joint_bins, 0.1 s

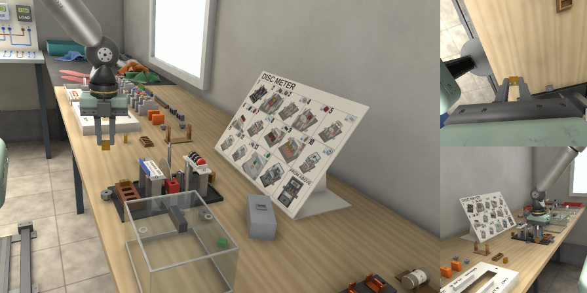R joints 19 8 15 135 -3 37 -80, 375 -26 85, 0 0 -100, 98 -19 0, 20. Torso joints 470. Base. Camera 229 -834 414, 49 79 -38, 87 -49 10

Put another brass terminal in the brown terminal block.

139 130 123 123 129 131 106 25 128 128 128 128
